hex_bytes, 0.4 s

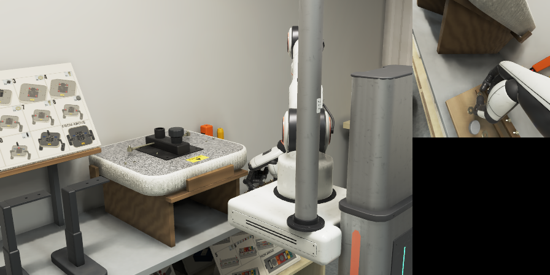R 195 730 1764, -3 100 0, -98 -3 22, 4, tips 24 48 154, 25 86 157, 9 61 105, -14 57 93, -30 56 84. Base. Camera 748, -1 27 96, 100 3 0

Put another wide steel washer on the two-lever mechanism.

7FE7FD805800800800FFF7FF81F8008077E3801800800800800800800800800800800800800
